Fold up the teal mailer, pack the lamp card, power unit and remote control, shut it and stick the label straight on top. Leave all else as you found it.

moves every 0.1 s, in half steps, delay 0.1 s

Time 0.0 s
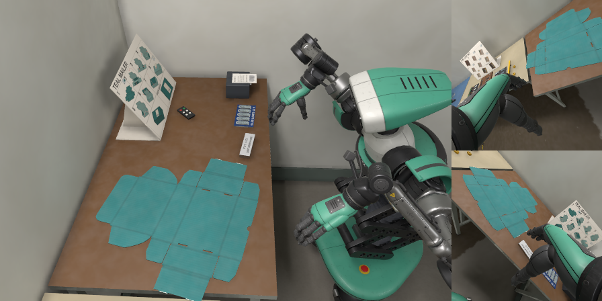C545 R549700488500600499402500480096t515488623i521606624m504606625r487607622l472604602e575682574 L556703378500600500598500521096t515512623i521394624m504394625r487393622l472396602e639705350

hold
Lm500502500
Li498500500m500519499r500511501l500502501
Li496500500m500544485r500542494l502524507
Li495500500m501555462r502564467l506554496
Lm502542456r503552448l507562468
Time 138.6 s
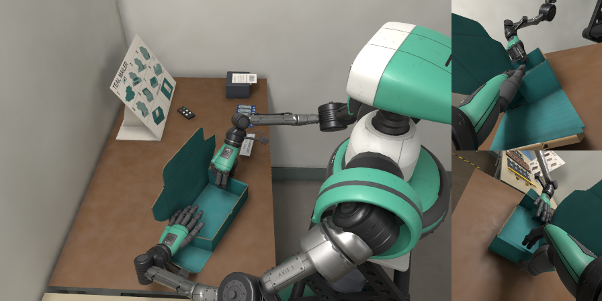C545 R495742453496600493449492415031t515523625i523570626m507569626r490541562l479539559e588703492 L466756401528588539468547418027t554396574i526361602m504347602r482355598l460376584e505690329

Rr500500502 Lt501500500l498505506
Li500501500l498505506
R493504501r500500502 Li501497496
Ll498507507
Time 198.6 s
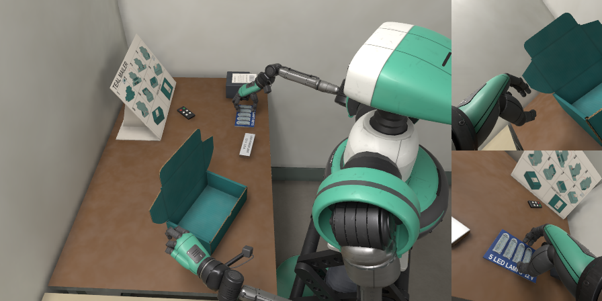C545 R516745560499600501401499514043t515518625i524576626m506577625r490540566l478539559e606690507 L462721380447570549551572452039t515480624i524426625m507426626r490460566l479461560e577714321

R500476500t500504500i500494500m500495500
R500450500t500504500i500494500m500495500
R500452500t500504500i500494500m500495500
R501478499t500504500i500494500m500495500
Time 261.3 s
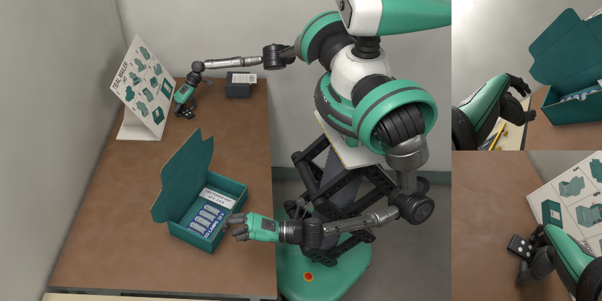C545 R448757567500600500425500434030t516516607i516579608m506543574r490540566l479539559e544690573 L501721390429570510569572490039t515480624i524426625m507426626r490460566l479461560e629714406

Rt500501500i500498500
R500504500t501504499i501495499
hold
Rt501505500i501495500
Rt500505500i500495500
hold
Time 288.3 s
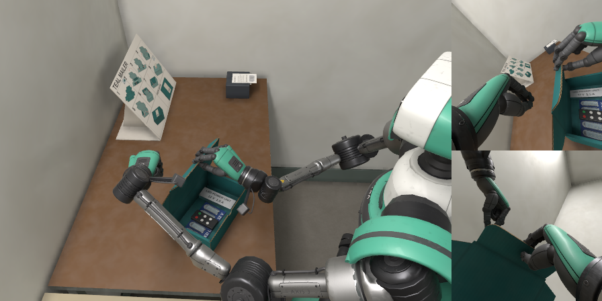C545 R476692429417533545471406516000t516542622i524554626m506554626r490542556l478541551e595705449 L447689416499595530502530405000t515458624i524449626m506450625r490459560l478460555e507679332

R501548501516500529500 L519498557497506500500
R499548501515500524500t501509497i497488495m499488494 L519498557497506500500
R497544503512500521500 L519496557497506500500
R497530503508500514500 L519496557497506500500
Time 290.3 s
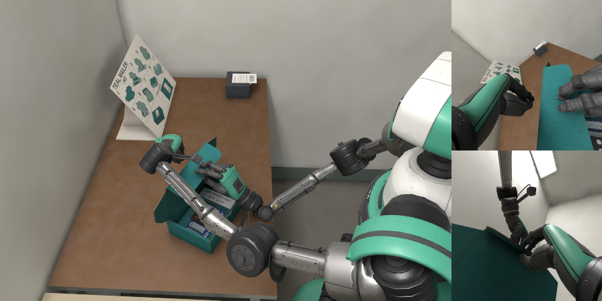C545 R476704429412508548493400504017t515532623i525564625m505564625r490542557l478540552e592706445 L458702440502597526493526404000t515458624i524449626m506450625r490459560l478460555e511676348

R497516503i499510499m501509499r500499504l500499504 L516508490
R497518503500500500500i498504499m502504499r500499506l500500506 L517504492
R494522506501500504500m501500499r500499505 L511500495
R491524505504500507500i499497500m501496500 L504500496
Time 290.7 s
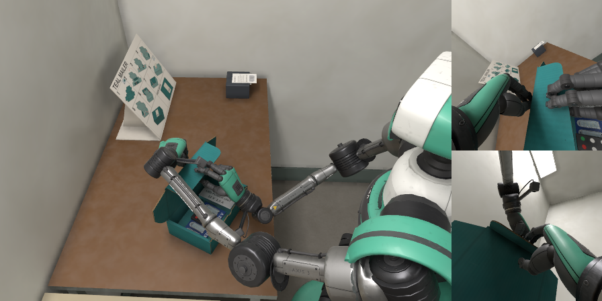C545 R476707429412506548495400503036t515525624i523577625m507577625r490541564l478539558e591706444 L461703438502597526493526404000t515458624i524449626m506450625r490459560l478460555e512680345

R487526507505502509500i499494500m500494500
R487526507505502509500i500493500m500492500r500500501l501500501
R486524508i500492500m500492500
R484522510i500492500m500492500
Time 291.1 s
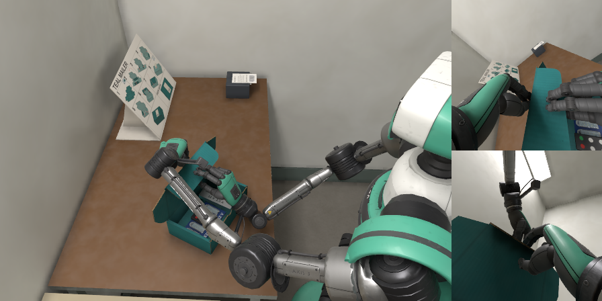C545 R474710430412499548501400500033t515525624i523573625m507574626r490540566l479539560e587705440 L461703438502597526493526404000t515458624i524449626m506450625r490459560l478460555e512680345

R484520510i500493500m500491499
R484520510i500494499m500491498
R484518510m499491498
R484514510m499491498
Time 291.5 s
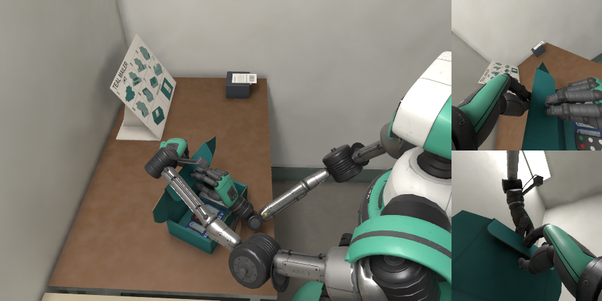C545 R471713431412499548501400500028t515525624i523566625m507570625r490540566l479539560e585705438 L461703438502597526493526404000t515458624i524449626m506450625r490459560l478460555e512680345

R484512510i500500501
R487510510i500503501
R490508507
R494504506i500503500m500499500
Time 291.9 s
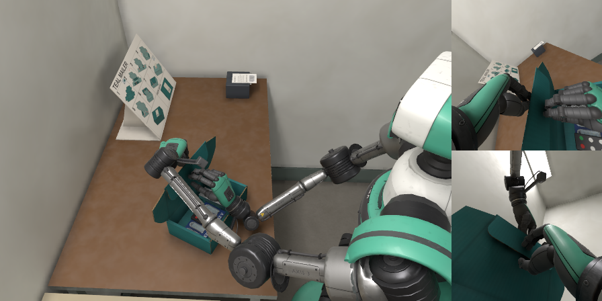C545 R469715432412500548500400500025t515525624i523567625m506563624r490540566l479539560e583704436 L461703438502597526493526404000t514457624i524449626m506450625r490459560l478460555e512680345

Rm500501500
Ri501502500m500504501
R498500504500500500500m500505501
R507492499497500497500i501502500m500506501 L499500501t501504500i500495500m501496500r500500502l501500501
R519482493496500493500i500502501m500506502 L497500503t501515501i502486501m501485501r500501504l500500502
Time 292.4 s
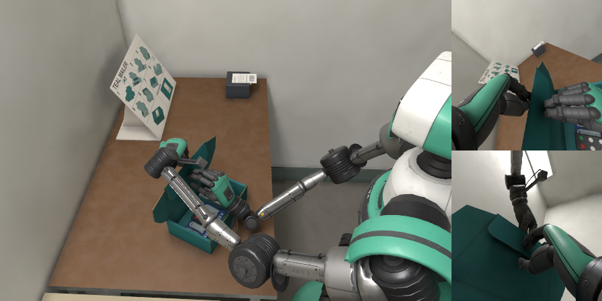C545 R469715432412501548499400501027t515525624i524569625m506565624r490540566l479539560e584704437 L461703438502597526493526404000t515457624i524449626m506450625r490459560l478460555e512680345

R524476491496500490500i500501501 L494498503t500522501i501479500m501480501r500501505
R524476491496500490500i500499500 L494492503t500522501i500482500m500481500r500501503l500500502
R517472492m500503501 L496480501t501518499i499489499r500500502
R513470493 L497466500t502513499l500500501
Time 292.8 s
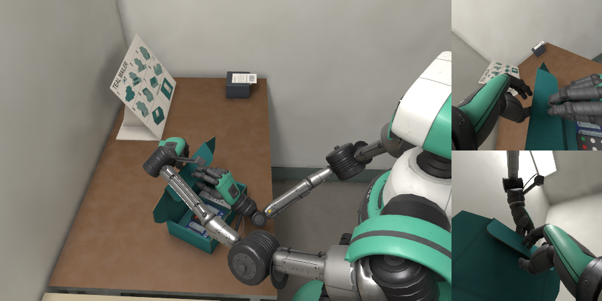C545 R474711430413508548493400504030t515525624i524569626m506570626r490540566l479539560e591706443 L460702439502597525493526404033t514477625i524429626m507429626r490460565l478460557e511678346

R511468495m500501500 L496456493r500500501l500500501
R516472493m500498499 L493456484t501504500
R523476489m500497499 L487468463t500497500
R529482486500500500500 L480478442t500494501l501501501
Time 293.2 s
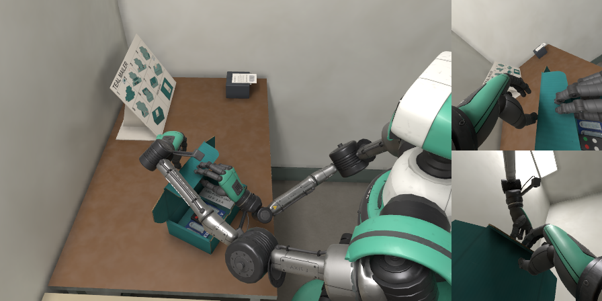C545 R477705429413509548492400504030t515525624i524569625m506571626r490540566l479539560e594707446 L458694437502597526493526404046t515487624i524427625m506426625r490460566l478460558e509676345

R530486482 L475490425
R533488482 L472490416
R534490481e518502510 L472494413
R531490484 L475492419
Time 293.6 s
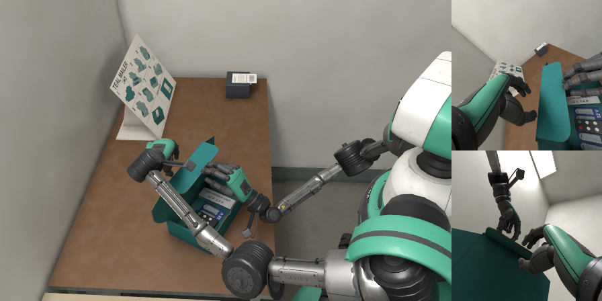C545 R483702425413509548492400504029t515525624i524569625m506569625r490540566l479539560e598708447 L453691421502597526494526404040t516481625i524426625m506426625r490460566l479461559e507679335

R521494491 L484496449
hold
L500500500500500500500
R499500501
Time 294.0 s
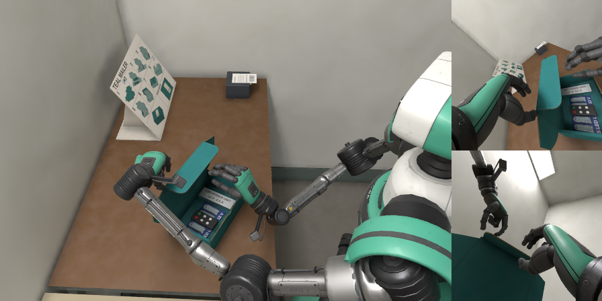C545 R487701423413509548492400504029t515525624i524569625m506569625r490540566l479539560e600708448 L450690412502597526494526404040t516481625i524426625m506426625r490460566l479461559e507679331

hold
R503498503497500500500t500496500i500503500m500503500 L499500496501498499500
R511498523486498500500t500494500i500505500m500505500 L496504484506490489500
R520500544475496499500t500495500 L492510472512480480500
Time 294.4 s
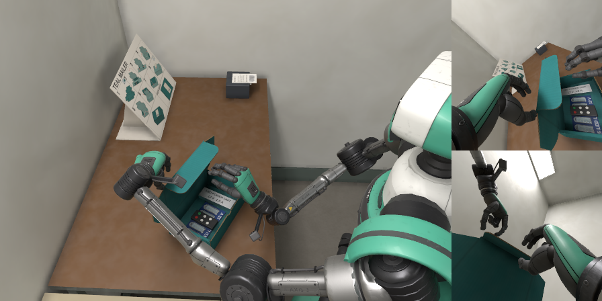C545 R487701424412509547492400506032t515523624i524570625m506570625r490540566l479539560e601708449 L450690412502596527495527404040t516481625i524426625m506426625r490460566l479461559e507680330

R527500557469494499500 L488514464515474475500
R528498559466494499500 L487514463516472473500
R528498559466494499500 L487514463516472473500
R527498557466494502500 L489514463515472475500
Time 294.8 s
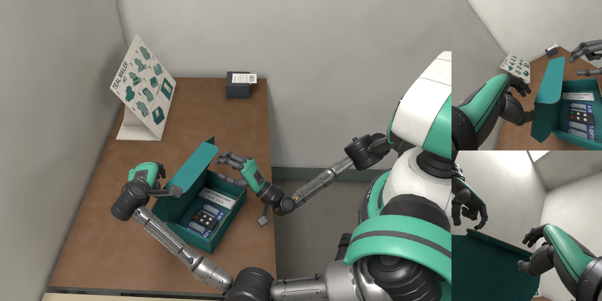C545 R492701435411520540491404527039t515520624i524574625m506574625r490540566l479539560e610707455 L448693405513592538518536408040t516481625i524426625m506426625r490460566l479461559e510687324

R526500559467494501500 L489516463515472475500
R526500559466494499500e542480538 L489516463515472475500
R528500559466494499500e543476539 L489516463516472473500
R528500559467494501500e543474536 L489514463516474473500
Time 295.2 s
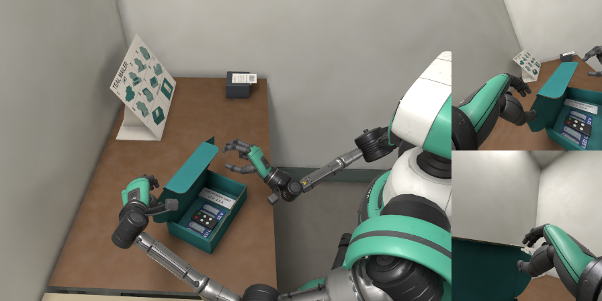C545 R498702446409528530490414549039t515520624i524574625m506574625r490540566l479539560e619703463 L446696398520584551542539418040t516481625i524426625m506426625r490460566l479461559e515694318

R527500560467494501500 L489514463515474475500
R527498560466494499500 L489514463515472475500
R526500559466494499500 L491516464515472475500
R527500557466494499500 L492516466515474475500
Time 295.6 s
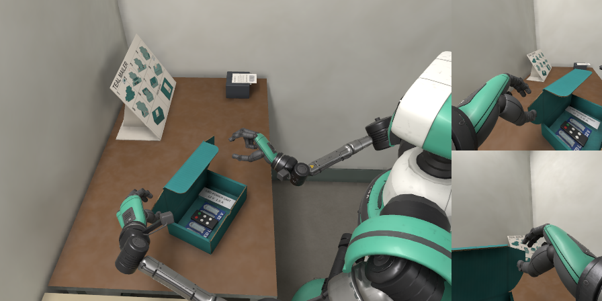C545 R504702458408534518487428568039t515520624i524574625m506574625r490540566l479539560e628697469 L444698391523574564564538433040t516481625i524426625m506426625r490460566l479461559e521700313

R526500556469494499500 L492516469515474475500
R522502551472494499500 L493518473515474475500
R515502544472496499500e526462525 L495518477515474475500
R511504537472496499500 L496516479515474475500
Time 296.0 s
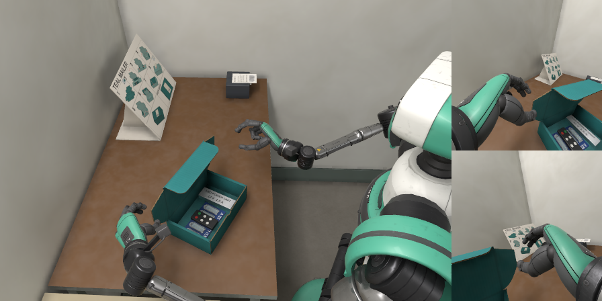C545 R508703468407537506484444581039t515520624i524574625m506574625r490540566l479539560e636689474 L442701386522562575581531451040t516481625i524426625m506426625r490460566l479461559e527705310

R504506533472494499500 L498518483515474475500
R497510528469494499500 L500520489515472475500
R488510525466494499500 L500520494516472473500
R484512521463494499500 L502518496516472473500
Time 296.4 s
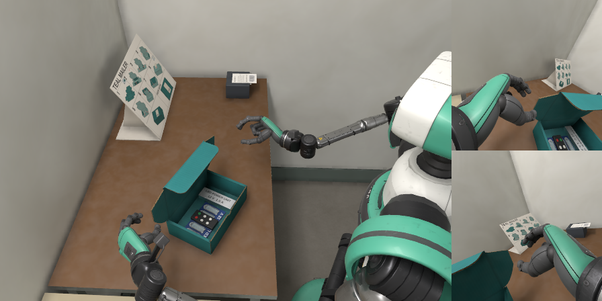C545 R509704474407537495480463591039t515520624i524574625m506574625r490540566l479539560e638685477 L442704383516550585594520471040t516481625i524426625m506426625r490460566l479461559e534709310

R478516518462492498500e494506497 L501520499516472473500
R473518515460492499500e492520489 L503520503516470473500
R470518509462492498500e486526486 L505520509516472473500
R472518508465494498500e483524488 L507520510515472475500e534516509
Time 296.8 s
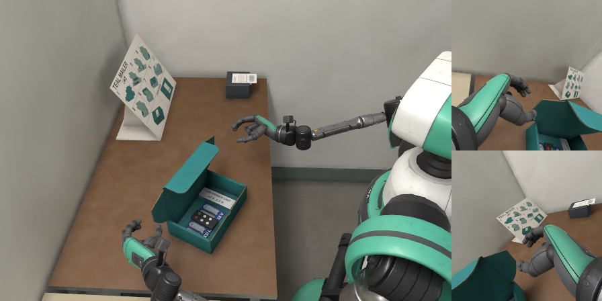C545 R504707477408533480475489596039t515520624i524574625m506574625r490540566l479539560e636688475 L442708383506537593600503492040t516481625i524426625m506426625r490460566l479461559e542714313

R473518507466494499500e480518491 L507522510515470472500e530512496
R472516505467494501500e477508497 L505522511516470471500e527510493
R469514502469494499500e473500504 L505520514516472473500e523508503
R467516501470494498500 L505516520513476479500e520508512
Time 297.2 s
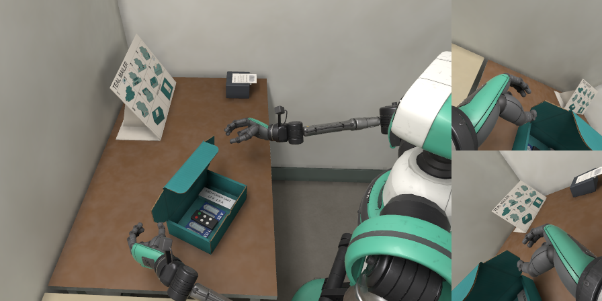C545 R498711478409527468471513595039t515520624i524574625m506574625r490540566l479539560e632691474 L443711386493527596598484512040t516481625i524426625m506426625r490460566l479461559e548716312

R468512495477496500500 L507510524509484486500e512506516
R469506488486498500500 L505506528506490492500e505502517
R468502478 L504502535503496494500e495498513
R465500472 L503500541e487496507
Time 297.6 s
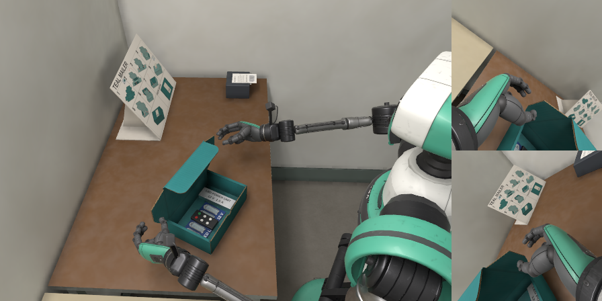C545 R491713477410521463468526591039t515520624i524574625m506574625r490540566l479539560e625692474 L443713391485522596594474521040t516481625i524426625m506426625r490460566l479461559e549717316

R462500470 L505500545e483494502
R465500472 L503500544e484494504
R478498483 L502498528e489496505
R493500493 Le496500501
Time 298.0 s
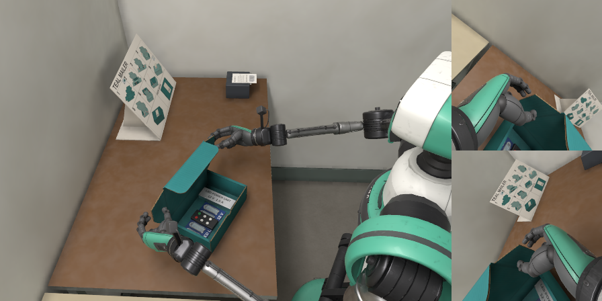C545 R484713471410522463468526591039t515520624i524574625m506574625r490540566l479539560e618695471 L444713400485522596594474521040t516481625i524426625m506426625r490460566l479461559e546716317

hold
hold
L500500500
hold
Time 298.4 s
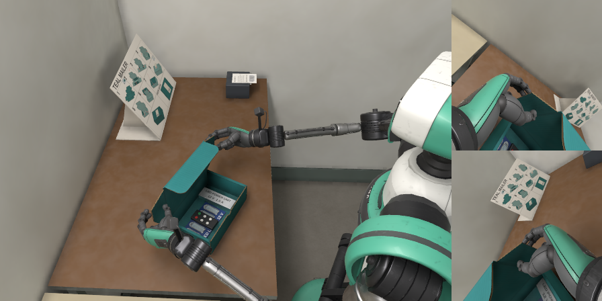C545 R483713471410522463469526591039t515520624i524574625m506574625r490540566l479539560e618695471 L444713400485522596594474521040t516481625i524426625m506426625r490460566l479461559e546716316

Rt500505500i500495500m500495500 Lt499495500i500505500m500505500
hold
Rm500495500 Lt500495500i500505500m500505500
Rt500504500i500495500m500495500 Lt500495500i500505500m500505500
Rt500503500m500495500 Lt500495500i500505500m500505500
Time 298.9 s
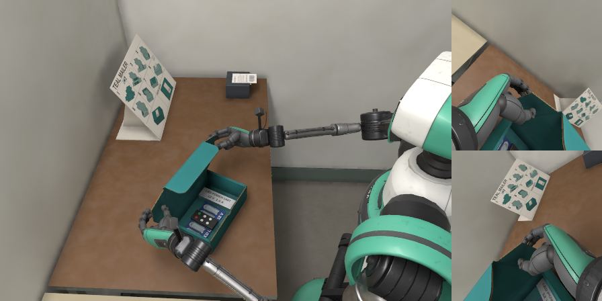C545 R483713471410522463469526591028t515525624i524568625m506568625r490540566l479539560e618695471 L444713400485522596594474521028t515475625i524432625m506432625r490460566l479461559e546716316

Rt500503500i500495500m500495500 Lt500495500i500505500m500505500
Rt500503500i500495500m500495500 Lt500495500i500505500m500505500
Rt500504500i500495500m500495500 Lt500495500i500505500m500505500
Rt500504500i500495500m500495500 Lt500495500i500506500m500505500
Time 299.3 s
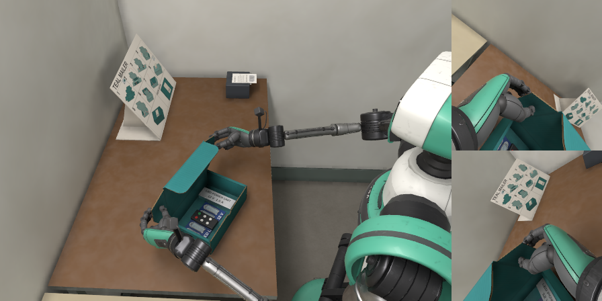C545 R483713471410522463469526591018t515529624i524562625m506562626r490540566l479539560e618695471 L444713400485522596594474521016t515470625i524439626m506438625r490460566l479461559e546716316

Rt500504500i500495500m500497500 Li500506500m500505500
Rt500504500i499495500m500501500 Lt500500499i500506500m500505500
Rt500504500i499495500 Li500506500m500501500
Rt500504500i500495500 Lt500496499i499502499m500501499
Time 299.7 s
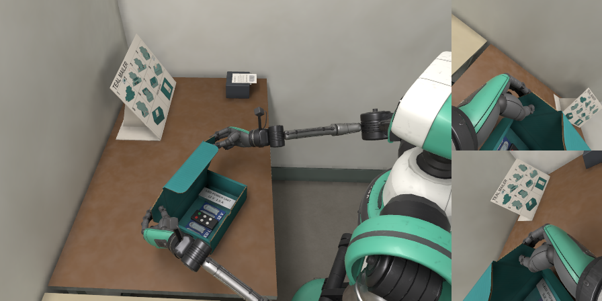C545 R483713471410522463469526591010t515533624i524556626m506561626r490540566l479539560e618695471 L444713400485522596594474521010t515469624i524446626m506443626r490460566l479461559e546716316

Rt500504500i500495500 Lt501485496i498504497m500505497r500500498l500500499
Rt500501500i500499500m500498500 Lt503475492i497508496m499510495r500500497l500500497
Rt501511496i498494497m500494497r500500499l500500499 Lt504471488i498511495m499514493l501500497
Rt502521492i497490495m499489495r500500497l500500497 Lt504475489r500500497
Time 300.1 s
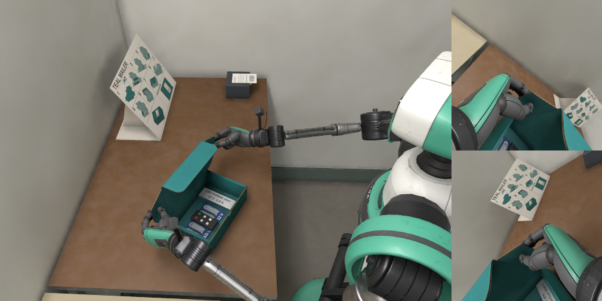C545 R483713471410522463469526591006t515536624i524554626m506560625r490540566l479539560e618695471 L444713400485522596594474521001t515462623i523449624m506444625r490460564l479461557e546716316

Rt503526488i497487494m499488494 Li498509496m499514493r500500497l501499498
Rr500500497l501500497 Ll501499498
Rm500489495r500500497l501501498 Lt503476490m498514493r500500497l500500498
Rt504523490l501501498 Ll500500498
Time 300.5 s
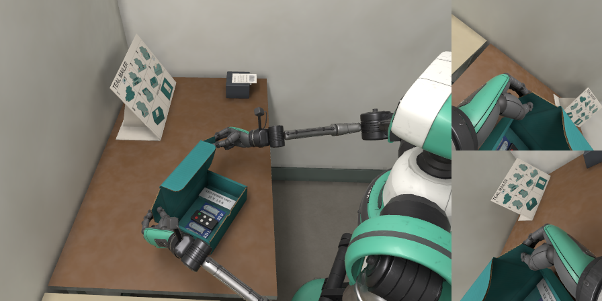C545 R483713470410522462468526591000t515539623i523551624m506557624r490540562l479539556e618695471 L444713401485522596594474520000t515462623i523449624m507444625r490460561l479460554e546716316

Rr500500497l500500498 Lr500499497l500500498
R501500501500500500500l500500498
Rr500500497l500500498 Lr500499498l500499498
hold
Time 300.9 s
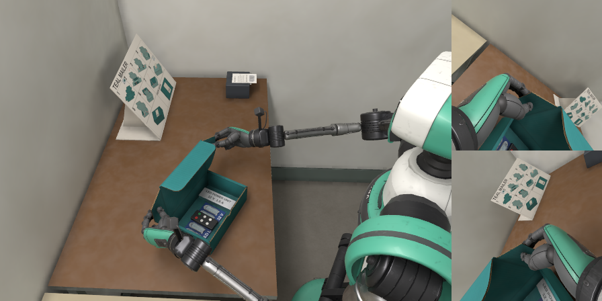C545 R483713470410522462468526591000t515539623i523551624m507557624r491540559l479540553e618695471 L444713401485522596594474520000t514462623i523449624m506444625r490459558l479460552e546716316

Rr500501498l500501498 Le493496487
Lm499514492r500499499l500499499e478488463
L499500496e467482446
Rr499501499l500501499 Le464476443
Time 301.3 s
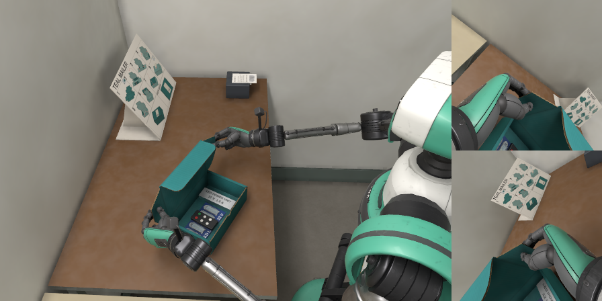C545 R483713470410522462468526591000t515539623i523551624m507557624r491541557l479541552e618695471 L444713401485522597594474520000t514462623i523449624m507445625r490459557l478458551e542714310

L497500497500498500500i498508497r499498499e463472447
L497498497e463468450
R503500500501502499500t504524490i497488496m498488495r500502499 L502500496497498500500e470472457
R514500489503510497500 L517500492496490501500e507500482
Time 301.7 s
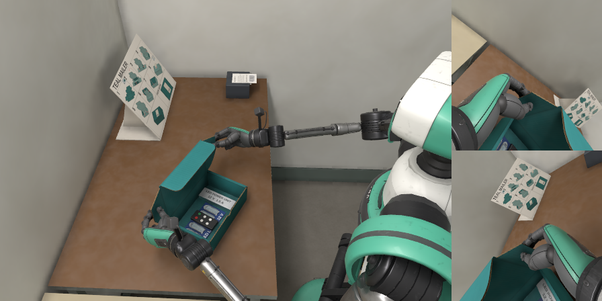C545 R483713470410522462468526591000t515539623i523551624m507557624r490542556l478542551e618695471 L445713401485522596594474521000t514462624i522449624m507445625r490457556l478458551e535708301

R527502477504520496500 L534502489494480503500
R533504465507524496500e515546455 L547504491491476503500
R529504461507526496500e508554442 L550506497491474503500m498515491
R522506457507526496500e497552439 L548508507491474503500
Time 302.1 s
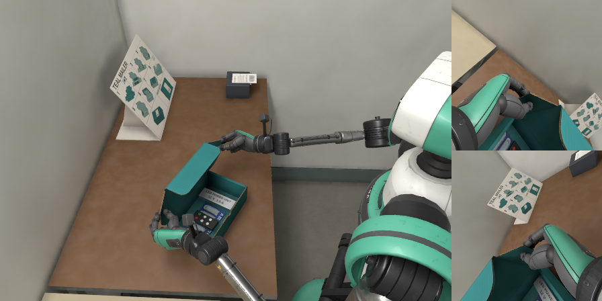C545 R489713466406526477483522596000t515540623i523550625m506557625r490543556l478542551e621702464 L452713398470526592591478536000t514460623i522449624m506443625r490457556l478458551e547715305

R514508451507526496500 L546510514491474503500e567528552
R505508448509526495500 L543512522491474503500e550518546
R500508448507526493500 L542512529491474503500e537510545
R495510449506524494500 L539514529493476501500e525508537
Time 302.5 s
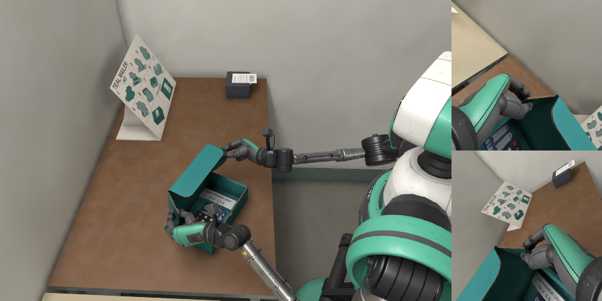C545 R492714458405530497502516599000t516540624i523551625m505555624r490543556l478542551e617710453 L460714401453529583583484553000t515461623i522449624m503445624r490457556l478458551e558719314

R497514453504518496500t503524489i497487494m500491495 L536518526493480501500m502513493e514504526
R505522462503510497500 L535526516e503502497
R515530469 L535534505497498497500t501478490i499511495m501514493e499498473
R519538474499496499500t502523489 L531540498500504497500e504498463
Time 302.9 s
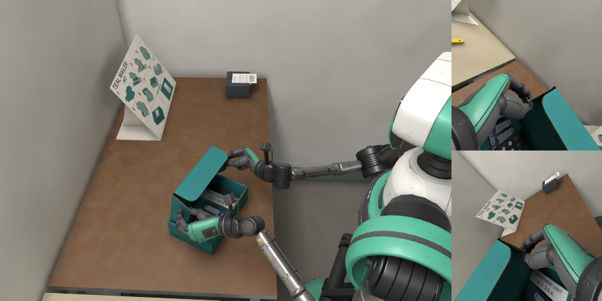C545 R494717452405531508513513598000t516540623i523554626m506555624r490543556l478542551e615713446 L466717401443530577577487562000t516460623i523446625m506444625r490457556l478458551e560719314

R517542478496492498500 L527544496502508496500t500480491m499515492
R514546483496490498500 L523546498503510494500
R510546485494488500500e533506491 L520548500502512493500
R507548487496488498500e532510478 L518550502502512493500e522500482
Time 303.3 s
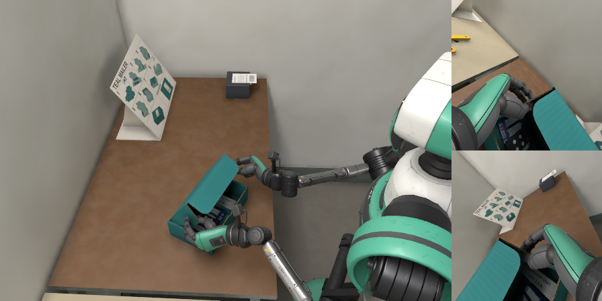C545 R499724449404529505509514599000t515541623i523554626m506556625r490543556l478542551e622714445 L470724399445529579579486560000t513460623i525447625m503443625r490457556l478458551e563719308

R505546487494490497500e529512472 L514548503502512493500
R502534490e519508482 L510538504m502517490
hold
R493514496t504522490i497482492
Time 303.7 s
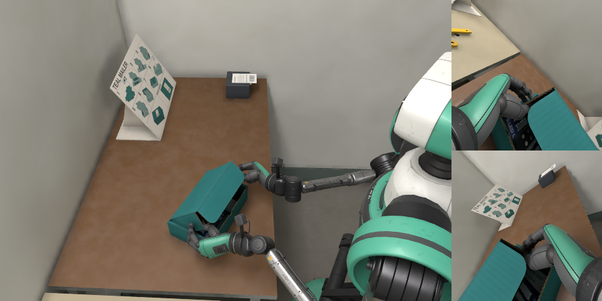C545 R500728448404529503507515599001t514540623i523555626m507557625r490543556l478542551e625716441 L472729398447529580580485558001t515461623i526446625m510443625r490457556l478458551e566719307

hold
R493512496497492497500t503517493i497487494m499492496
R493508496t499506498i496495498m500497499
R493506496t498500500i497501500m500501500
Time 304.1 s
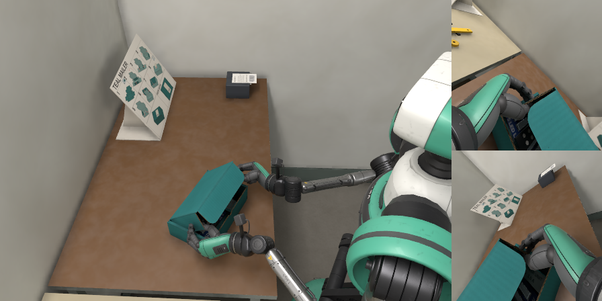C545 R500729448404529502507514599002t516539623i525555626m506556624r490543556l478542551e625716441 L472729398447530580580485558001t515460623i526446625m510443625r490457556l478458551e566719307

Rt498499500i499501500m500502500
Rt499499500i499502500m500502500 Lt503480492i495514494m495518490
Rt499498500i499501500m500503501
Rt500494500i499505500m500506501r500499501l500499501
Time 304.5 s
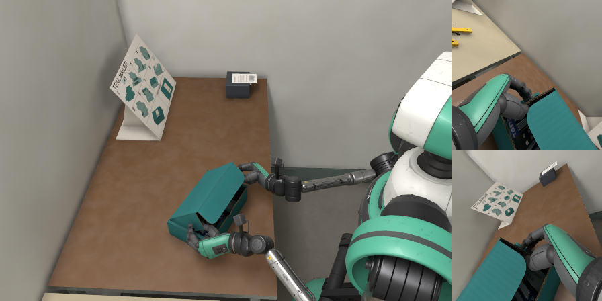C545 R500729448405530500505515599007t514537623i524559627m507559624r490543556l478542551e626716442 L472729398447529580580485558001t514460623i525445625m507443625r490457556l478458551e566719307

Rt500491501i500510499m500509501r500499502
Rt501493501i499510498m500507500r500498506l501498505
Ri500507498m500502500r500499504l500499504
Ri500502499r500499507l501498504 Lt505479491m499515491
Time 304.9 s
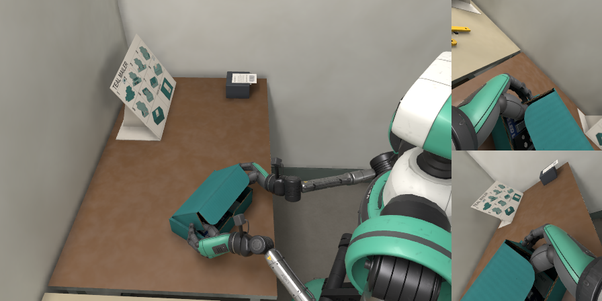C545 R499730448405530499504516599024t515529624i523569625m507567625r490541560l478540555e626715442 L472730398449529581581485557000t514461623i524447625m506445624r490457556l478458551e566719307

R500498500i501497500r500499505l501498503
Rl501499503
R500498500i500497501m500498500
R501498499r500500501 Li497511495m503514492
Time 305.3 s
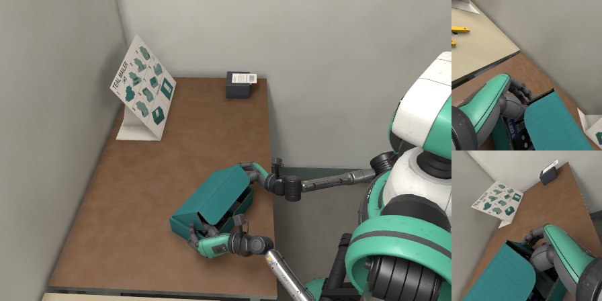C545 R500729448405530499504516599023t515528624i524566625m507566625r490540565l479538558e626715442 L472730398449530581581485557000t514462623i524448624m502445624r490457556l478458551e566719306

R521498493t501506499i500499500m500497499l500501501e523504486
R541500488t501507498i500498499r500500498l500501499e544506474
R555502486t501508499i500497499m500496499r500500497l500501498
R557502487t500496501i500500501m500501501r500500501l500500501
